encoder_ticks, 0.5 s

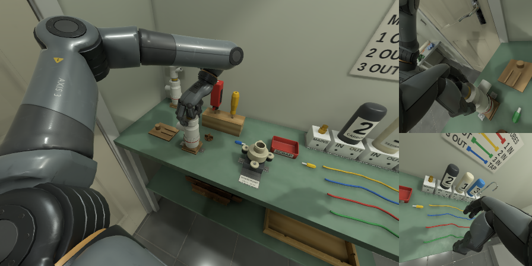R joints 94 100 -67 120 -97 89 -110, 480 -267 233, 0 0 -100, 87 -49 0, 74, tips 17 1 123, 28 92 125, 6 92 124, -13 40 67. L joints 109 68 -102 93 129 -115 -157, 505 290 156, 0 0 -100, 94 -34 0, 47, tips 17 -14 124, 26 -78 125, 6 -77 124, -14 -42 57. Torso joints 521. Base. Camera 124 41 484, 65 37 -66, 49 -87 0
3115,3185,1281,3410,941,3058,797,74,17,1,123,28,92,125,6,92,124,-13,40,67,3286,2816,885,3108,3511,738,259,47,17,-14,124,26,-78,125,6,-77,124,-14,-42,57,521,0,0,2048

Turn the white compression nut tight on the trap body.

3116,3185,1281,3410,941,3059,798,74,17,2,123,28,92,125,6,91,124,-13,40,66,3276,2820,887,3062,3578,750,382,53,16,-10,124,26,-80,125,6,-80,125,-13,-42,56,521,0,0,2048
